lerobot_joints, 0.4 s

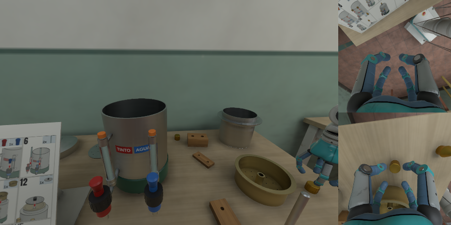R joints 62 103 -129 103 -81 21 77, 178 -611 62, 0 1 -100, -24 97 1, 51, tips 0 -32 123, 32 0 123, 0 32 123, -32 0 123. L joints 61 88 -49 125 -80 92 -42, 353 352 332, 0 -1 -100, -10 -100 1, 30, tips 0 22 123, 22 0 123, 0 -22 123, -22 0 123. Torso joints 501. Base. Camera 156 -47 394, 80 -48 -35, -51 -86 0
{"right_j1.pos": 61.6, "right_j2.pos": 102.9, "right_j3.pos": -128.7, "right_j4.pos": 103.2, "right_j5.pos": -81.3, "right_j6.pos": 20.7, "right_j7.pos": 77.0, "right_grip.pos": 40, "right_thumb_x.pos": 0.0, "right_thumb_y.pos": -31.6, "right_thumb_z.pos": 123.3, "right_index_x.pos": 31.9, "right_index_y.pos": 0.0, "right_index_z.pos": 123.1, "right_middle_x.pos": 0.0, "right_middle_y.pos": 32.3, "right_middle_z.pos": 123.4, "right_ring_x.pos": -32.2, "right_ring_y.pos": 0.0, "right_ring_z.pos": 123.3, "left_j1.pos": 60.8, "left_j2.pos": 87.8, "left_j3.pos": -48.9, "left_j4.pos": 125.4, "left_j5.pos": -79.5, "left_j6.pos": 92.0, "left_j7.pos": -42.5, "left_grip.pos": 24, "left_thumb_x.pos": 0.0, "left_thumb_y.pos": 21.7, "left_thumb_z.pos": 123.2, "left_index_x.pos": 21.6, "left_index_y.pos": 0.0, "left_index_z.pos": 123.1, "left_middle_x.pos": 0.0, "left_middle_y.pos": -21.7, "left_middle_z.pos": 122.7, "left_ring_x.pos": -21.8, "left_ring_y.pos": 0.0, "left_ring_z.pos": 122.7, "t1.pos": 500.9, "forward.pos": 0.0, "left.pos": 0.0, "turn_left.pos": 0.0}

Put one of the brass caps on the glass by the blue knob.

{"right_j1.pos": 52.9, "right_j2.pos": 97.7, "right_j3.pos": -123.5, "right_j4.pos": 99.3, "right_j5.pos": -81.0, "right_j6.pos": 16.7, "right_j7.pos": 78.2, "right_grip.pos": 28, "right_thumb_x.pos": 0.0, "right_thumb_y.pos": -24.0, "right_thumb_z.pos": 123.3, "right_index_x.pos": 24.5, "right_index_y.pos": 0.0, "right_index_z.pos": 123.1, "right_middle_x.pos": 0.0, "right_middle_y.pos": 23.3, "right_middle_z.pos": 123.4, "right_ring_x.pos": -24.7, "right_ring_y.pos": 0.0, "right_ring_z.pos": 123.3, "left_j1.pos": 60.6, "left_j2.pos": 87.8, "left_j3.pos": -49.0, "left_j4.pos": 125.5, "left_j5.pos": -79.7, "left_j6.pos": 91.8, "left_j7.pos": -42.5, "left_grip.pos": 24, "left_thumb_x.pos": 0.0, "left_thumb_y.pos": 22.2, "left_thumb_z.pos": 122.7, "left_index_x.pos": 21.7, "left_index_y.pos": 0.0, "left_index_z.pos": 123.1, "left_middle_x.pos": 0.0, "left_middle_y.pos": -21.7, "left_middle_z.pos": 122.6, "left_ring_x.pos": -21.7, "left_ring_y.pos": 0.0, "left_ring_z.pos": 122.8, "t1.pos": 502.1, "forward.pos": 0.0, "left.pos": 0.0, "turn_left.pos": 0.0}
